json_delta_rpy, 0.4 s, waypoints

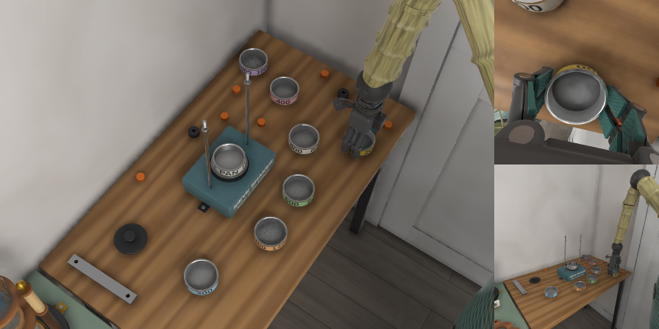R 458 -563 27, 0 0 -100, -29 -96 0, 78. Camera 444 425 1458, 16 -49 -86, -95 -32 0

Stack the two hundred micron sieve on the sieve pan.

{"arm": {"position": {"x": 49.5, "y": 125.8, "z": 58.0}, "rotation": {"roll": 0.0, "pitch": -0.1, "yaw": 0.0}, "grip": 0.61}}
